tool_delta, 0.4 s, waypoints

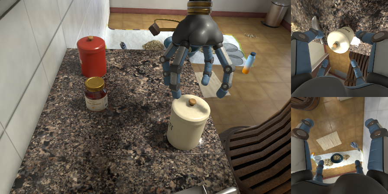R 325 290 1263, -10 100 2, -57 -7 82, 195, tips 0 -110 179, 109 0 179, 0 109 179, -109 0 179. L 148 370 467, 3 92 -39, -76 28 59, 137, tips 0 79 179, 78 0 179, 0 -78 179, -78 0 179. Camera 554, 4 67 74, 100 -6 0

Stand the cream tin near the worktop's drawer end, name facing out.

R500500500500500500500 L496504565502498494501t500501500i500500500m500500500r500500500
